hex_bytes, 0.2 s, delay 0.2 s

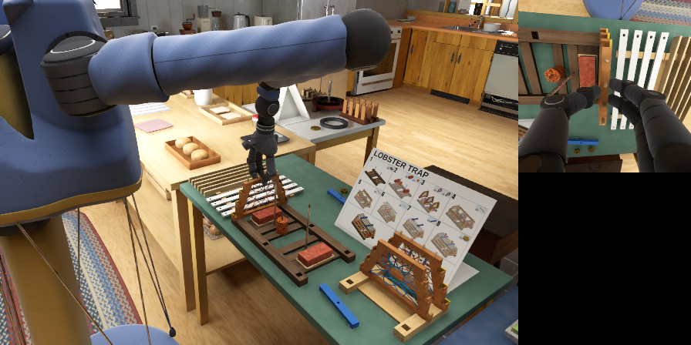R 17 633 1214, -5 100 7, -54 -9 84, 9, tips 0 -17 176, 15 14 178, -15 15 178. Camera 1575, 1 45 89, 100 -1 0

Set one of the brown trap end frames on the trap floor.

800800800800800800DBF8007C5801800842802800835802
